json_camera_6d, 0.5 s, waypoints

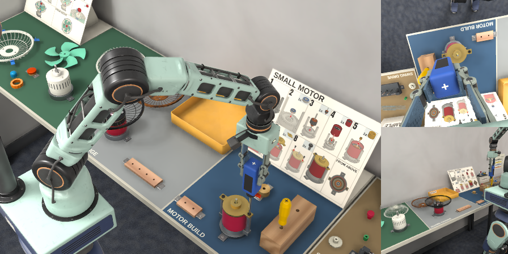R 169 125 1481, 0 72 69, -79 -42 44, 41. Base. Camera 1418, -1 -72 -70
{"arm": {"position": [0.169, 0.125, 1.481], "rotation": [-0.611, 0.550, -0.569, -0.791, -0.423, 0.442], "gripper": 0.041}, "base": [0.000, 0.000, 0.000]}

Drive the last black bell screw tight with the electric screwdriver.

{"arm": {"position": [0.170, 0.131, 1.487], "rotation": [-0.615, 0.545, -0.570, -0.789, -0.427, 0.442], "gripper": 0.032}, "base": [0.000, 0.000, 0.000]}
